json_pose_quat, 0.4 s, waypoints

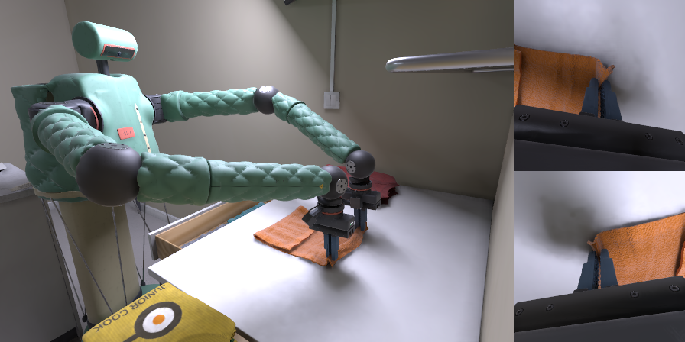R 931 -199 829, 5 -2 -100, -93 37 -6, 6. L 1010 -8 828, 6 -2 -100, 93 -37 6, 6. Base. Camera 966 -914 1285, -31 91 -29, 95 31 -4
{"right": {"position": [0.931, -0.199, 0.829], "rotation": [0.016, -0.559, 0.828, -0.023], "gripper": 0.006}, "left": {"position": [1.010, -0.008, 0.828], "rotation": [0.025, 0.827, 0.561, 0.019], "gripper": 0.006}, "base": [0.000, 0.000, 0.000]}

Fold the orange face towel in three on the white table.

{"right": {"position": [0.900, -0.187, 0.869], "rotation": [0.052, -0.557, 0.825, -0.079], "gripper": 0.000}, "left": {"position": [0.978, 0.004, 0.869], "rotation": [0.080, 0.824, 0.558, 0.055], "gripper": 0.000}, "base": [0.000, 0.000, -0.001]}
